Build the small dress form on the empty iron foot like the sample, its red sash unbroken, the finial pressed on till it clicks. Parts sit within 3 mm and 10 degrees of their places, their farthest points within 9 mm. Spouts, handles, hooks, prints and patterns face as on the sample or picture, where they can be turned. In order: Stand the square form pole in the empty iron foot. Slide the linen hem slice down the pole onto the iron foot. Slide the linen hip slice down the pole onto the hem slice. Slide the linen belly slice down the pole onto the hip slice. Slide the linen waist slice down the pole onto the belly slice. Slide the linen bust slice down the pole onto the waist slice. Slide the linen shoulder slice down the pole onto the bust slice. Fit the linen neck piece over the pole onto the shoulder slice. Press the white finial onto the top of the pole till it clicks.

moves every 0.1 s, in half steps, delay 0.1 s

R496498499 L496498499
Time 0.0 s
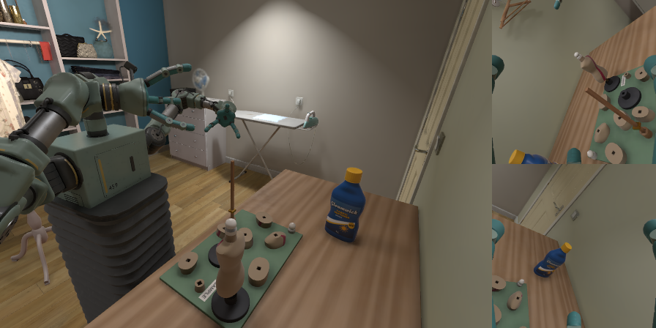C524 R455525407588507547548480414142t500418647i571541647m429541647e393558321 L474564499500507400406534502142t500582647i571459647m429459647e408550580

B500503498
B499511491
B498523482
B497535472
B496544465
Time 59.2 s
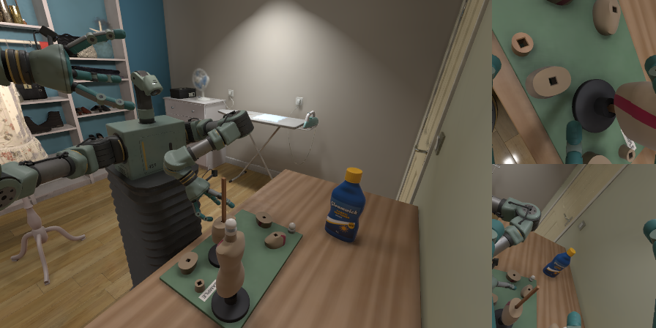C524 R425509391582507557557480421142t500418647i571541647m429541647e351569365 L476636434560579489571441462118t500583646i573458646m471483647e494559474

L527526480
hold
hold
hold
hold
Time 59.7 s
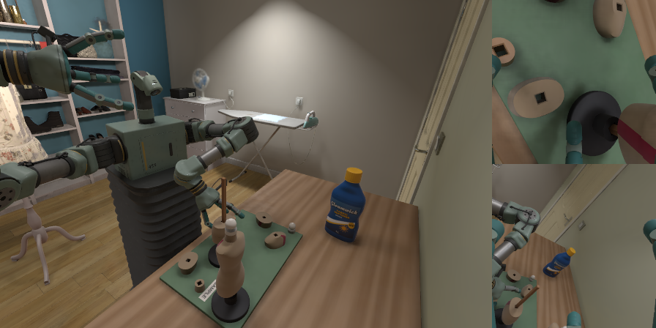C524 R424509390582507557557480421142t500418647i571541647m429541647e351569365 L480640431560579489571441461118t500583646i573458646m471483647e496562475

Lt500496500m505503500
Lt500497500i499501500
Lt500496500
Lt500495501i499501500m502501500
Lt500494501i498501500
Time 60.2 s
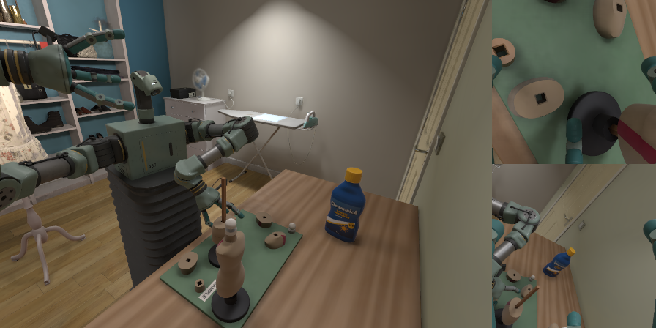C524 R425509390582507557558480421142t500418647i571541647m429541647e351569365 L480640431560579489571441461111t500579646i572459646m475486647e496562475

Lt500494500i498501500
Lt500494500i497502500
Lt500494500i497502501
Lt500492500i496502501
Li496502501
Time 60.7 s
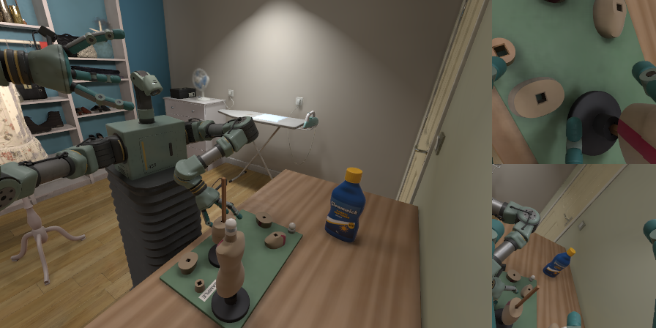C524 R425509390582507557557480421142t500418647i571541647m429541647e351569365 L480640431560579489571441461100t500568647i568461647m475486647e496562475

hold
Li497502500
Li497502500
Li497502500
Li497502500
L499506503i497502500
L499520503498498501500t500501500i497502500
L499540503i497502500
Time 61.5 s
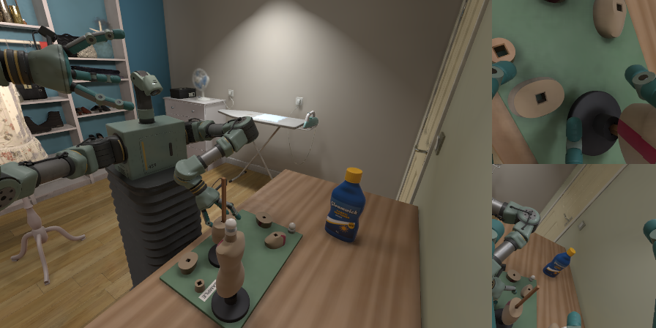C524 R425509390582507557557480421142t500418647i571541647m429541647e351569365 L480640431560579489571441461092t500564647i560465647m475486647e496563474

L499554503i497502500e496538486
L499552503i497502500e494534485
L498540504i497502500e497522490
L498524504
hold
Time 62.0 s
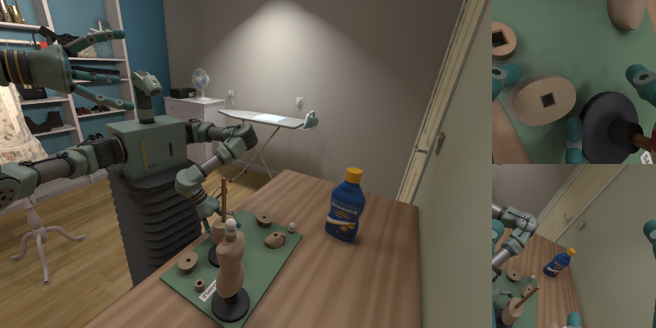C524 R425509390582507557557480421142t500418647i571541647m429541647e351569365 L479650431559580489572441462089t500565647i556468647m475486647e495569472

hold
hold
Li493503500m504502501
Li492504500
Lm504502501
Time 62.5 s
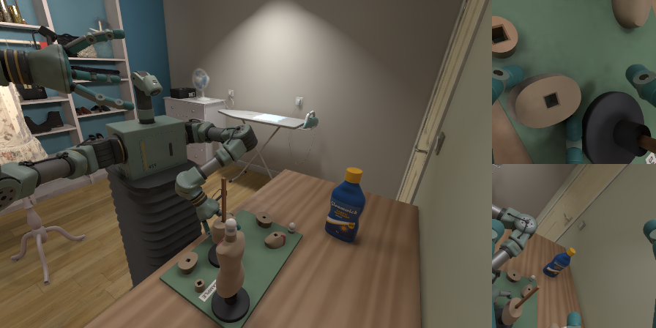C524 R425509390582507557557480421142t500418647i571541647m429541647e351569365 L479651431559580489572441462082t500565647i550471647m478487647e495570472

Li494503500m504502501
Lm504502501
Lm504502501
Li497502500m504502501
Li496503499m504502500
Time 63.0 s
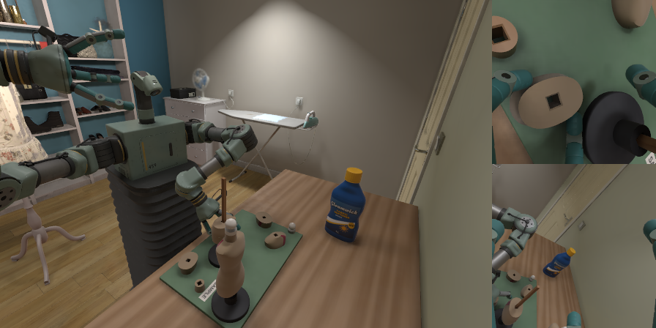C524 R425509390582507557557480421142t500418647i571541647m429541647e351569365 L479651431559580489572441462077t500565647i547473647m481490649e495570472

Lm505501500
Li495503499m505501500
Li495503499m506499500
Li494502500m508499499
hold
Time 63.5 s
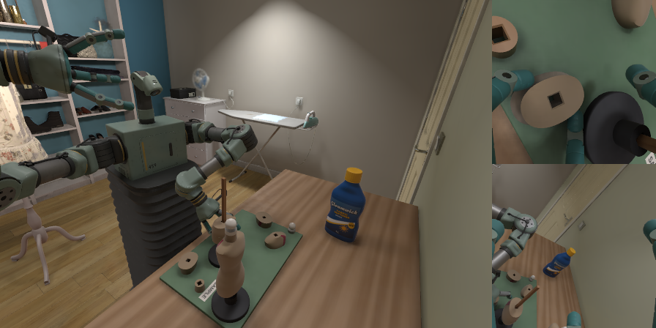C524 R425509390582507557557480421142t500418647i571541647m429541647e351569365 L479651431559580489572441462076t500565647i546475646m482491651e495570472

L499496503
L501480502
L500460504
L499432510500510500500
L497416518500522500500
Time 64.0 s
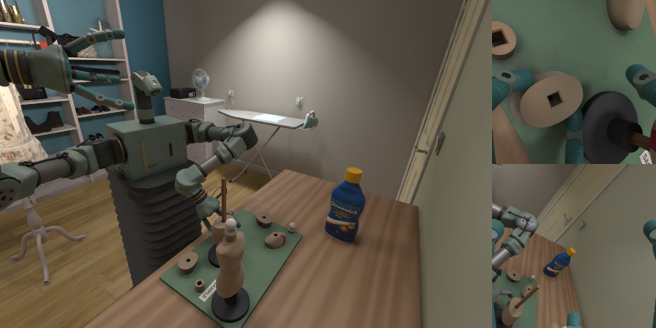C524 R425509390582507557557480421142t500418647i571541647m429541647e351569365 L479646431559580488571441461076t500565647i547474646m483491651e495565473

L495416524498534501500
L495428528498542501500
L494440529498546501500
L493442527500548500500
L487436521500548500500
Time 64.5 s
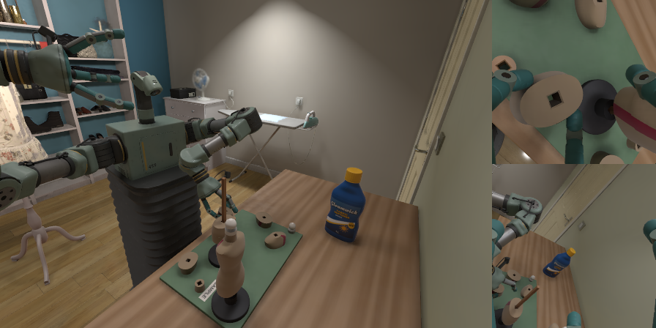C524 R425509391582507557557480421142t500418647i571541647m429541647e351569365 L478631435553580470557441442076t500565647i547474646m483491651e501553485

L482428517500548500500
L474418511500548500500
L468410505500548500500
L460398495498548501500
L459392489498548501500
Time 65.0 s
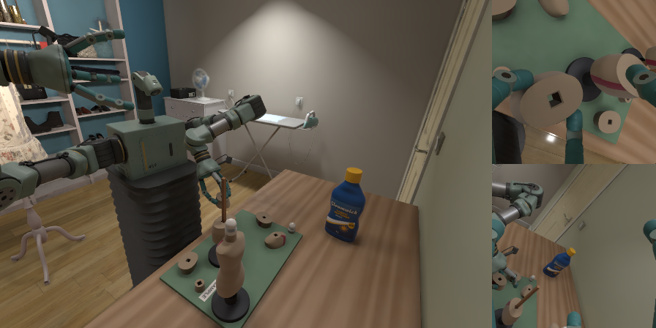C524 R425509391582507557558480421142t500418647i571541647m429541647e351569365 L471611436537580452530441425076t500565647i547474646m483491651e504542500

L462388483499548503500
L471392478501546502500
L484396472499546503500e506478554
L494400466498548501500
L509406463498548501500
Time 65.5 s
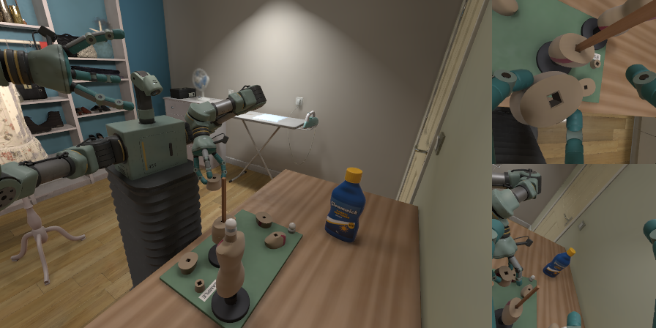C524 R425509390582507557557480421142t500418647i571541647m429541647e351569365 L466591430519580443505441419076t500565647i547474646m483491651e505535512

L519412457498548501500
L529418453500548500500
L533424453500548500500
L530436460500542500500
L522450471498532501500
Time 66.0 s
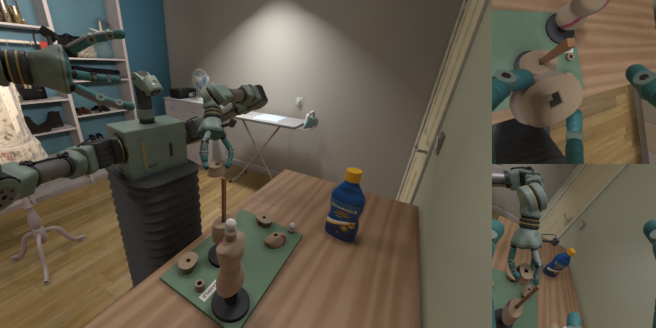C524 R425509390582507557557480421142t500418647i571541647m429541647e351569365 L471573420498580440478441422076t500565647i547474646m483491651e507537515

L512470484497518499500
L504484495497508499500
hold
hold
hold
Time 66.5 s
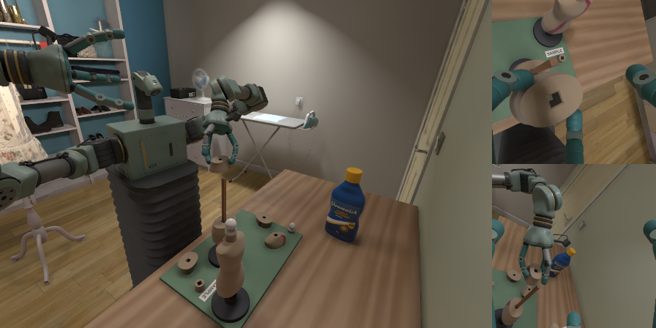C524 R424509391582507557557480421142t500418647i571541647m429541647e351569365 L472570417493580440471441425076t500565647i547474646m483491651e507538514

L503500494
L508500482
L514502464498500501500
L519502452498502504500
L517504453
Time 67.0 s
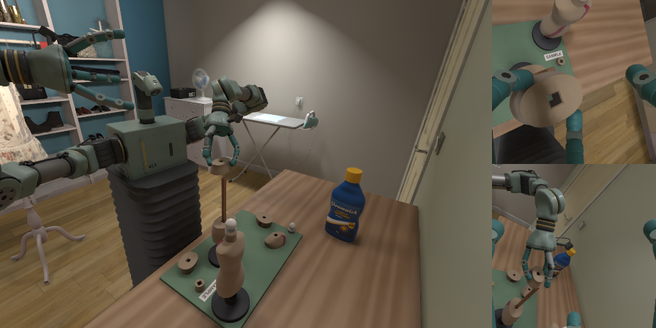C524 R425509390582507557557480421142t500418647i571541647m429541647e351569365 L474570412492579439472440425076t500565647i547474646m483491651e507539510

L512504465
L506504483
L502506496
L499510503
L500512504
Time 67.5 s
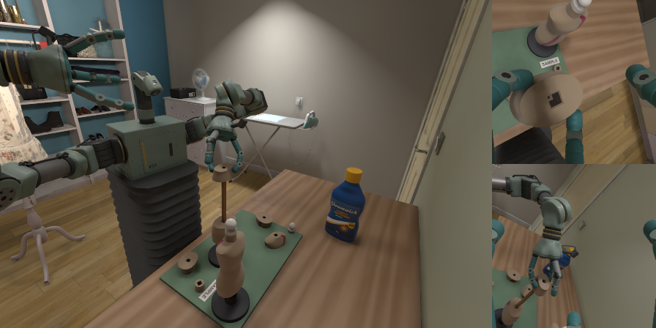C524 R425509390582507557557480421142t500418647i571541647m429541647e351569365 L476572406491579439472439426076t500565647i547474646m483491651e507541506

L500514504
L500516504
L500526504
L499538503
L498560504
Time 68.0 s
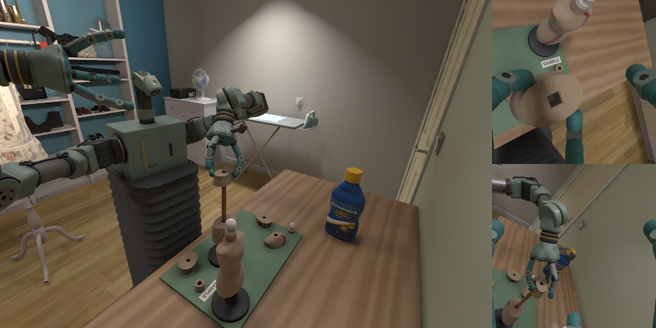C524 R425509390582507557557480421142t500418647i571541647m429541647e351569365 L476577406491579439472439426076t500565647i547474646m483491651e508544506

L498580504
L499594505
L500598504
L500598504
L499596503
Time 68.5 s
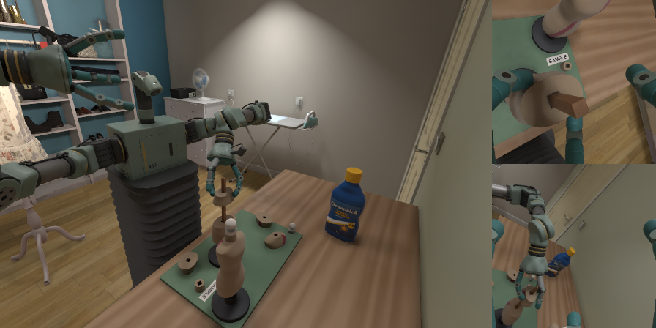C524 R425509390582507557557480421142t500418647i571541647m429541647e351569365 L476597406491579439472439426076t500565647i547474646m483491651e512554506

L498590504
L498580504
L499556505
L500532504
hold
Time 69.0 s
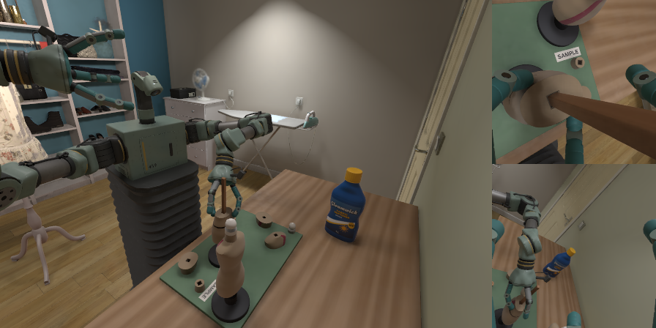C524 R425509390582507557557480421142t500418647i571541647m429541647e351569365 L475613406491579439472439426076t500565647i547474646m483491651e515564504

hold
hold
Li509495499m496498499
Li510494499
Li510494499
Li507496499m496497499
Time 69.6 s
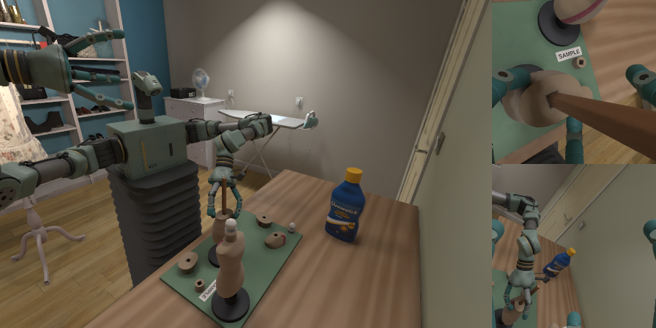C524 R425509390582507557557480421142t500418647i571541647m429541647e351569365 L476613406491579439472439426083t500565647i554470646m480489650e515564504

Li502498501m496497499
Lm496497499
Lm496497499
Lm496498499
Lm496498499
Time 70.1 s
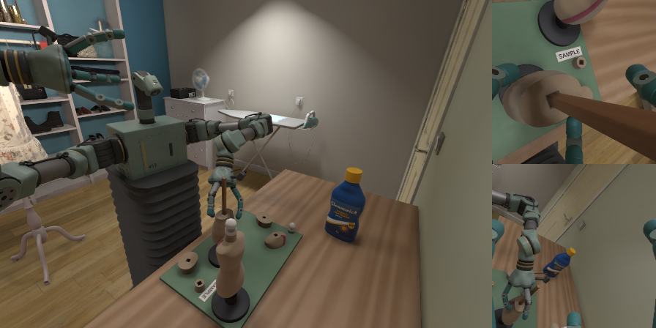C524 R425509390582507557557480421142t500418647i571541647m429541647e351569365 L476613406491579439472439426090t500565647i557467646m475486648e515564504

Lm497498499
Lm499499499
hold
Lm500500499
R500500504t500504500i497498500m503498500 L499496505
R505520504498502504500t500512500i490494500m510494500 L496488514
R510544506494502506500i490494500m510494500 L494478526
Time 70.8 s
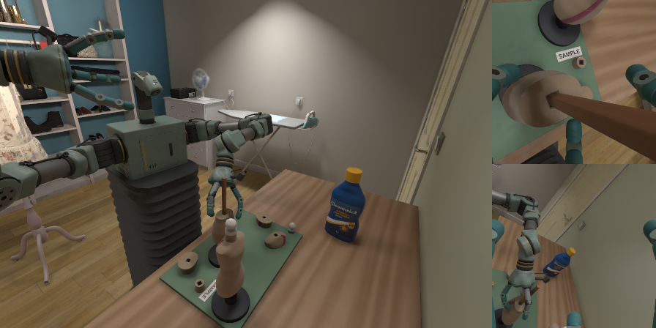C524 R425510390582507557557480421142t500420647i569540647m431540647e350570365 L475613406491579439472439426092t500565647i557467646m473484647e515564505

R520580507492502509500i496498500m504498500 L491460544e504472530
R525606507488502511500t500506501i490494502m510494502 L488448560e504462544
R532626507487502514500t500497500i498499500m502499500 L487438570
R531630505486502515500t500499499i498499499m502499499 L493440576
R534632506487502517500t500500499i502502499m497502499 L514450584
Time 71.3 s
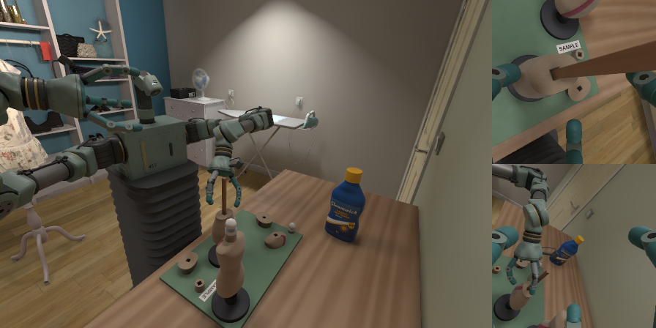C524 R430533391582519555558478421120t500429647i558533648m442533648e345581365 L473603418491579439472439426092t500565647i557467646m473484646e516556515

R531630505487502517500t500515502i483490501m517490501 L540464593
R534630506487502517500t500502500i501500499m500500499 L564480599
R534630506484502516500i502501499m498501499 L580490602
R534630506484502516500 L586496601
R532630507487502517500 L584498597
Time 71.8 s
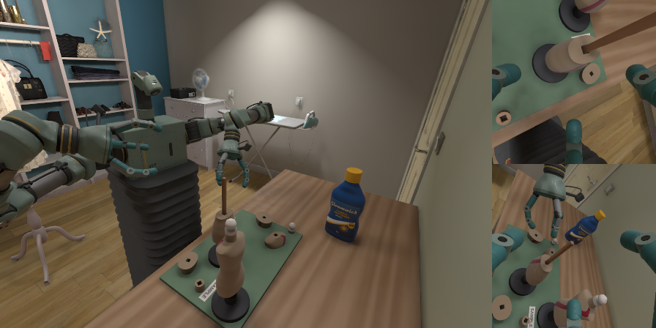C524 R438563391579534551559477423117t500433647i557533647m443533647e340591366 L486598439491579439472439426092t500565647i557467646m473484646e519558539

R531630505487502517500 L570498582
R530630504487502517500 L552498562
R530630504487502517500 L530498536e494506538
R530632504487502517500
R530632504487500517500
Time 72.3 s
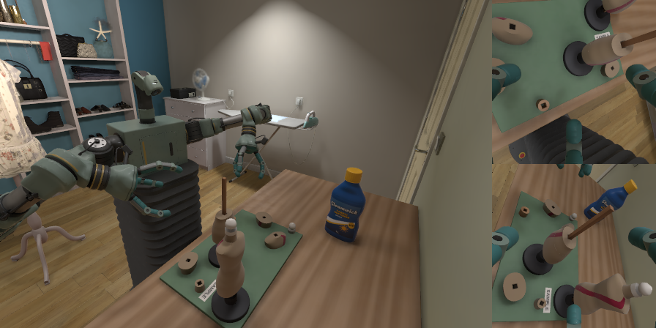C524 R444589391575547546561477424120t500432647i558534647m441534647e340599367 L497598451491579439472439426092t500565647i557467646m473484646e518562555

R532630503487500517500 L498498501
R532630503488502516500
R533630504488502516500
R531630505487502517500
R531626505487502517500
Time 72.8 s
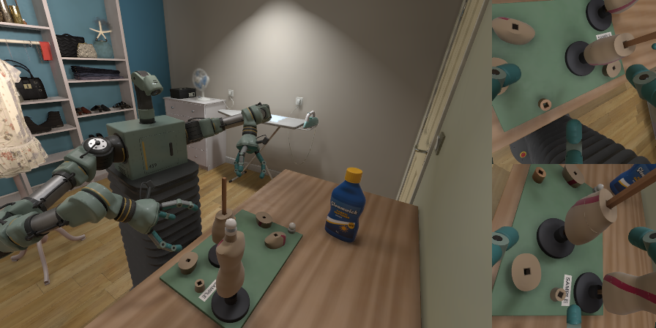C524 R451619392569560541563478426120t500432647i558534647m441534647e344607368 L498598451491579439472439426092t500565647i557467646m473484646e518562555

R525608504489502513500
R518582503492502509500
R508546502494500506500
R503520501
hold
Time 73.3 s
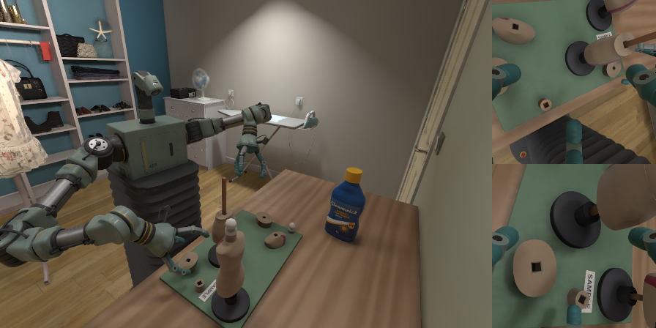C524 R455638392564568536565478427120t500432647i558534647m441534647e349612369 L498598451491579439472439426092t500565647i557467646m473484646e518562555

hold
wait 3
R498496501 L498498501
L497498499
hold
hold
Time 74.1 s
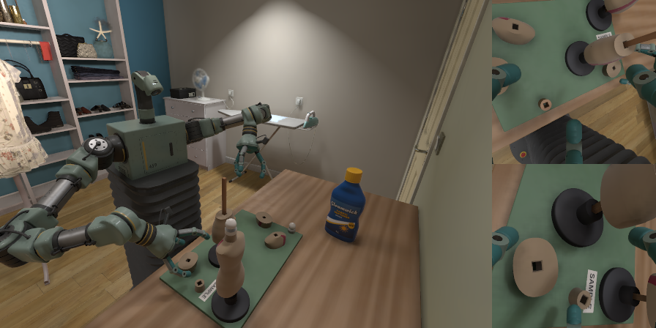C524 R456639392564568536565478427120t500432647i558534647m441534647e349612369 L497598451491579439472439426092t500565647i557467646m473484646e518562555

hold
R498496501t500499500i502501500m508495500
Rm520489501
Rm520489501
Rm519489500
Rm515491499
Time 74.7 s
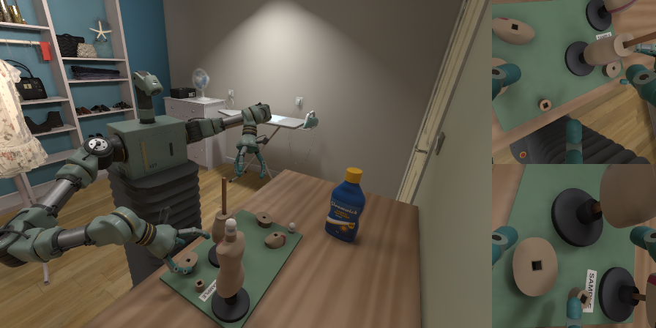C524 R456638391564568536565478427108t500431647i560534647m458524648e349612369 L497598450491579439472439426092t500565647i557467646m473484646e518562554

Rm510494499
hold
hold
hold
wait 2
R498514501t500497500
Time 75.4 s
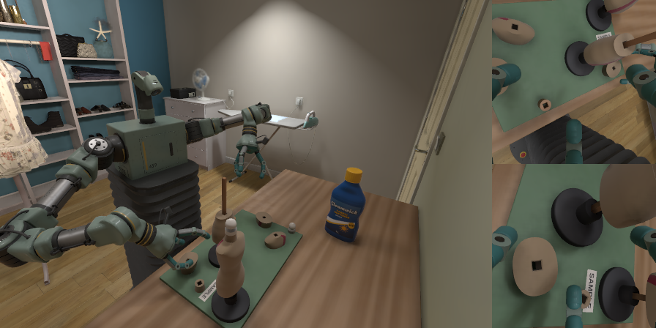C524 R456638391564568536565478427099t500431646i560535647m470517647e349612369 L497598450491579439472439426092t500565647i557467646m473484646e518562555

R497532502
R497550502
R497556502
R498548501
R498536501
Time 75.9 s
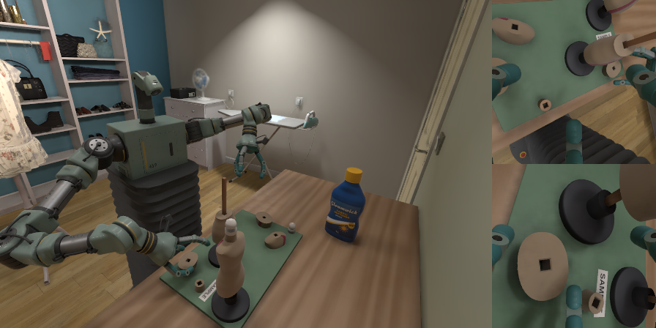C524 R455648391564568536565478427101t500428646i560535647m470517647e348617371 L497598450491579439472439426092t500565647i557467646m473484646e518562555

hold
R498506501
hold
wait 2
Rt500510501m504498501
hold
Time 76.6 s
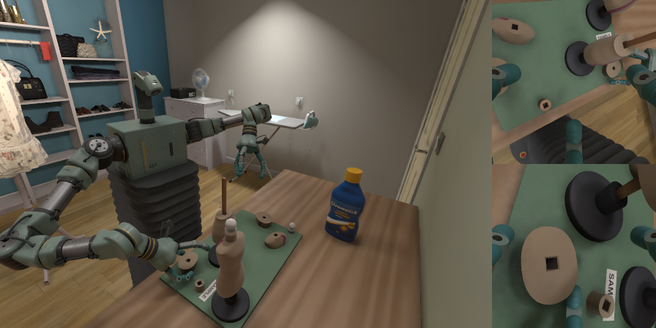C524 R455651391564568536565478427100t500429647i560535647m471517647e347618371 L497598450491579439472439426092t500565647i557467646m473484646e518562555

Rt500510500m504498501
Rt500507499m504498501
Rm504498501
Rt500503500m504497501
Rm504497501
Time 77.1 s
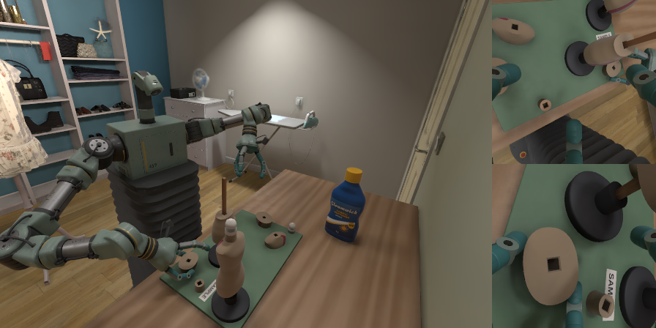C524 R455651391564568536565478427088t500441646i560535647m476514649e347618371 L497598450491579439472439426092t500565647i557467646m473484646e518562555

Rt500503501m504497501
Rm504496500
Rm505495499
hold
hold
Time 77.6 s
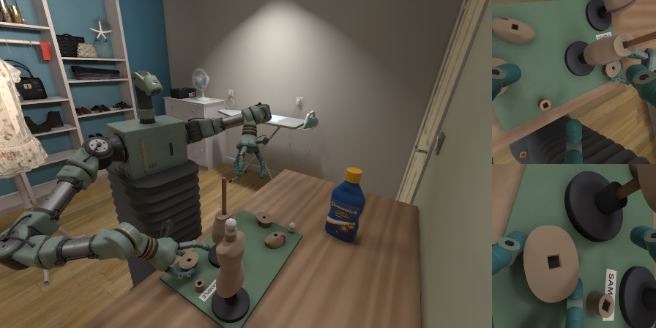C524 R455651391564568536565478427086t500441647i560535647m479513650e347618371 L497598450491579439472439426092t500565647i557467646m473484646e518562555

R499482503t500503499
R498462501
R495432499500504500500
R493408495500508500500
R493388492500514500500
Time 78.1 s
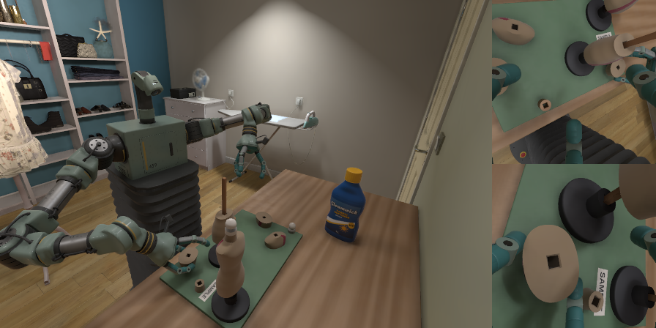C524 R455639391565568534563478425086t500440646i560535647m480513650e347613370 L497598450491579439472439426092t500565647i557467646m473484646e518562555

R497376490500518500500
R507372492502520499500
R516370495501516497500
R524372498499514498500
R526370501499512498500
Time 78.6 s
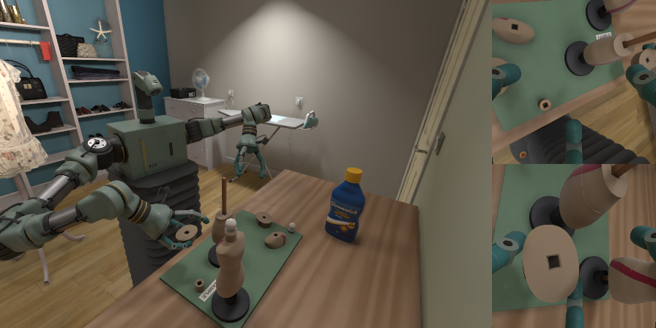C524 R457615388569568526553478418086t500440646i560535647m480513650e352601366 L497598450491579439472439426092t500565647i557467646m473484646e518562555

R529372502500512500500
R531372505499512498500e569436492
R534374506499514498500
R536374510499514498500
R542378513499516498500
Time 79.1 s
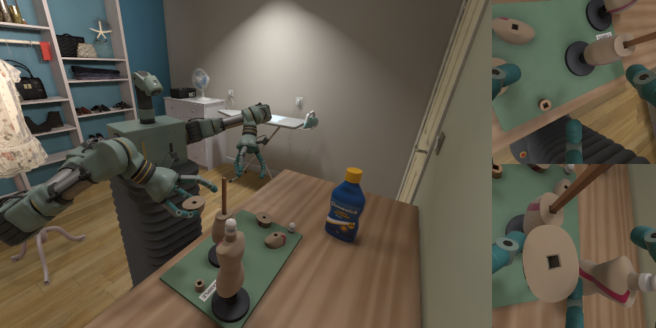C524 R464588389571567519545477413086t500440646i560535647m480513650e365586364 L497598450491579439472439426092t500565647i557467646m473484646e518562555

R549386518500516500500
R548408519499514498500
R539432519499512498500
R521462513
R508482507
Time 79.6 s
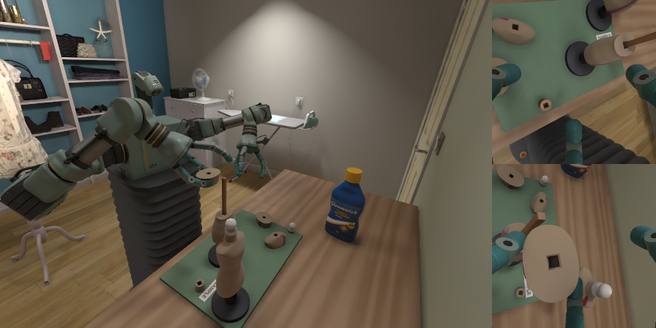C524 R474569392573567512536477410086t500440646i560535647m480513650e378572367 L498598451491579439472439426092t500565647i557467646m473484646e518562555

hold
hold
hold
hold
hold
R497498502
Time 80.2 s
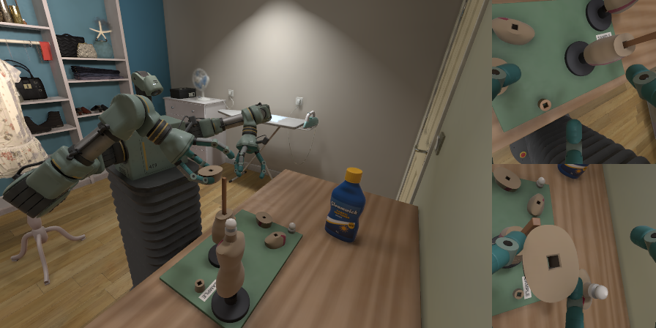C524 R474569392574567512535477409086t500440646i560535647m480513650e378572367 L498598451491579439472439426092t500565647i557467646m473484646e518562555

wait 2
R504500511503502501500
R513502523
R529504543
R538506554500502500500
R538504554500504500500
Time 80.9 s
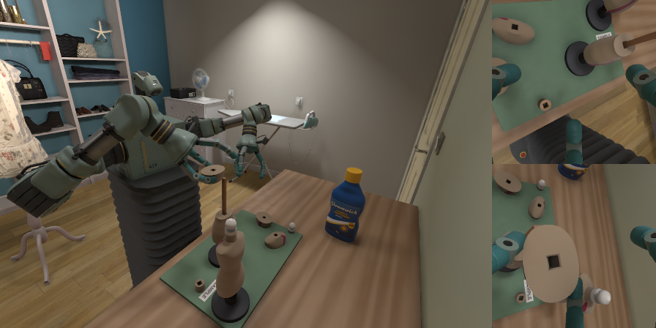C524 R477570396573567512535478409086t500440646i560535647m480513650e383571368 L497598450491579439472439426092t500565647i557467646m473484646e518562555

R528504541
R516504523502502499500
R503508510
R497510502
R495512499
